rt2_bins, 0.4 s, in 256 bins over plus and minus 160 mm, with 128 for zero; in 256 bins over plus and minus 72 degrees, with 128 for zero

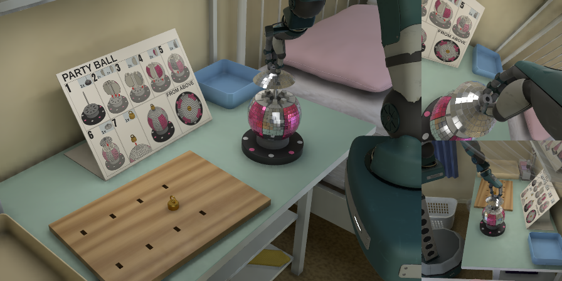R 255 -499 258, 0 0 -100, 34 -94 0, 13, tips 15 32 124, 24 61 125, 6 58 124. Base. Camera 351 734 833, 5 -84 -55, -100 -5 -1

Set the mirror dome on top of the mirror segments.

0 127 127 128 128 128 127 255 128 122 130 129 131 129 129 130 130 128 128 128
